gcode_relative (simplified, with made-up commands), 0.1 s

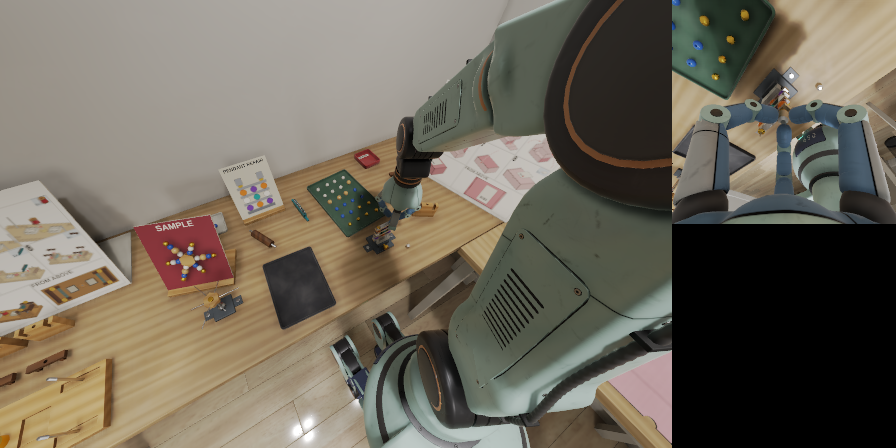R 291 -131 109, 0 0 -100, -97 -24 0, 15, tips 0 -16 133, 13 8 133, -13 8 133. Base. Head -28 55. Camera 44 176 605, 51 -27 -82, -47 -88 0

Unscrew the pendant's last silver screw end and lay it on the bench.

G91 G1 X0.0 Y0.0 Z0.0 A0.0 B0.0 C-10.2 S8.3
M100 (thumb) 0.0 6.5 0.0
M100 (index) -4.2 -2.0 0.1
M100 (middle) 5.1 -3.0 0.0
